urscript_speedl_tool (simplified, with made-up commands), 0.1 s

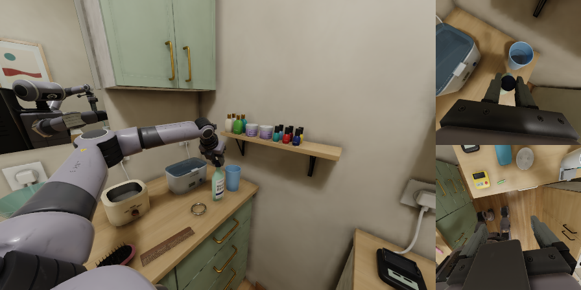R 400 122 -32, 0 100 0, 73 0 -68, 94. L 1 275 599, 24 83 50, 92 -2 -40, 31. Head 43 18. Camera 474, 0 31 95, 100 0 0

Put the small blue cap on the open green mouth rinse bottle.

right: speedl(in_tool([0.000, 0.000, 0.000, 0.00, 0.00, 0.00]), a=5)
right: rq_move(0)
left: speedl(in_tool([-0.022, 0.001, 0.017, 0.01, -0.06, 0.01]), a=5)
left: rq_move(195)
set_head([0.00, 0.00])
